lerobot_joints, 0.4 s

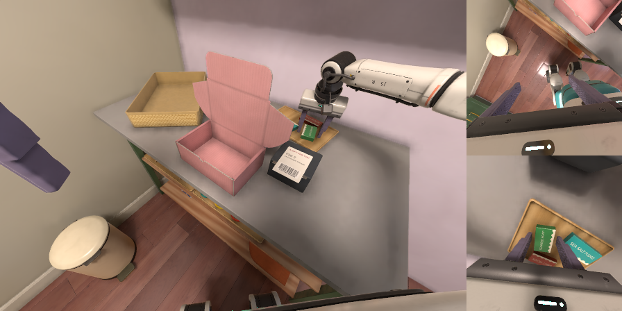R joints 95 42 -102 68 -96 76 -119, 625 -363 28, 21 -14 -97, 56 83 0, 65. L joints 139 54 -85 118 -41 112 -104, 260 220 311, 0 0 -100, 0 -100 0, 128. Torso joints 287. Base. Camera 149 -9 436, 68 -8 -73, -11 -99 0
{"right_j1.pos": 95.3, "right_j2.pos": 42.1, "right_j3.pos": -102.3, "right_j4.pos": 67.8, "right_j5.pos": -95.6, "right_j6.pos": 76.2, "right_j7.pos": -119.2, "right_grip.pos": 50, "left_j1.pos": 138.8, "left_j2.pos": 53.9, "left_j3.pos": -85.1, "left_j4.pos": 117.9, "left_j5.pos": -40.8, "left_j6.pos": 112.2, "left_j7.pos": -104.4, "left_grip.pos": 100, "t1.pos": 287.5, "forward.pos": 0.0, "left.pos": 0.0, "turn_left.pos": 0.0}

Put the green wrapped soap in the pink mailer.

{"right_j1.pos": 95.9, "right_j2.pos": 42.2, "right_j3.pos": -103.1, "right_j4.pos": 68.0, "right_j5.pos": -95.1, "right_j6.pos": 75.8, "right_j7.pos": -119.0, "right_grip.pos": 50, "left_j1.pos": 139.1, "left_j2.pos": 53.6, "left_j3.pos": -85.0, "left_j4.pos": 117.2, "left_j5.pos": -40.5, "left_j6.pos": 112.7, "left_j7.pos": -104.5, "left_grip.pos": 100, "t1.pos": 283.3, "forward.pos": 0.0, "left.pos": 0.0, "turn_left.pos": 0.0}
